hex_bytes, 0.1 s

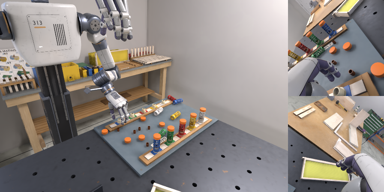R -77 41 467, 0 100 0, 65 0 -76, 96, tips 15 -12 123, 21 106 124, 4 106 125, -13 107 122, -28 104 102. L -122 472 723, 9 100 -3, -77 9 63, 60, tips 15 -9 124, 26 -83 126, 7 -84 126, -10 -41 59, -22 -40 53. Base. Camera 1378, 0 43 90, 100 -1 0

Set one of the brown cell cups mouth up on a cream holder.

8008008008008008000008008008008008008008008008008008008008008008008027137BA7C08097C827C80080080080080080080080080080080080080380A839800800800
